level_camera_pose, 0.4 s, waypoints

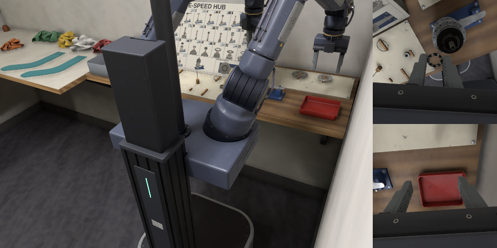R 483 521 1019, 0 100 0, 87 0 -50, 72. L 224 455 1131, 0 100 0, 49 0 -87, 24. Base. Camera 1501, -5 58 81, 100 9 0
R621630505500600500587500450072 L556614533500600500549500413024 B500500500

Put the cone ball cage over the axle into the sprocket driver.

R623631507500600500586500450072 L565614529500600500549500413021
